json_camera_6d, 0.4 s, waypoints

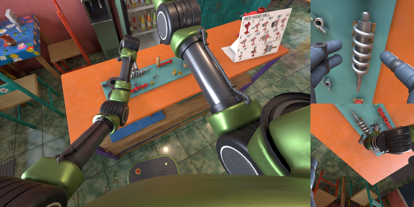R -54 -478 523, -8 60 79, -9 79 -61, 126, tips 0 -75 146, 12 74 147, -12 74 147. L -151 -233 818, 0 50 87, -45 -77 45, 53, tips 0 34 145, 12 -36 146, -12 -36 146. Base. Camera 673, 0 -50 -87
{"right": {"position": [-0.054, -0.478, 0.523], "rotation": [0.992, 0.125, 0.009, -0.094, 0.789, -0.607], "gripper": 0.126, "thumb": [0.000, -0.075, 0.146], "index": [0.012, 0.074, 0.147], "middle": [-0.012, 0.074, 0.147]}, "left": {"position": [-0.151, -0.233, 0.818], "rotation": [-0.893, 0.389, -0.225, -0.449, -0.775, 0.445], "gripper": 0.053, "thumb": [0.000, 0.034, 0.145], "index": [0.012, -0.036, 0.146], "middle": [-0.012, -0.036, 0.146]}, "base": [0.000, 0.000, 0.000]}

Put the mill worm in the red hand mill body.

{"right": {"position": [-0.053, -0.478, 0.523], "rotation": [0.992, 0.125, 0.009, -0.094, 0.789, -0.607], "gripper": 0.126, "thumb": [0.000, -0.075, 0.146], "index": [0.012, 0.074, 0.147], "middle": [-0.012, 0.074, 0.147]}, "left": {"position": [-0.150, -0.233, 0.818], "rotation": [-0.893, 0.389, -0.225, -0.449, -0.775, 0.445], "gripper": 0.063, "thumb": [0.000, 0.041, 0.145], "index": [0.012, -0.040, 0.146], "middle": [-0.012, -0.040, 0.146]}, "base": [0.000, 0.000, 0.000]}
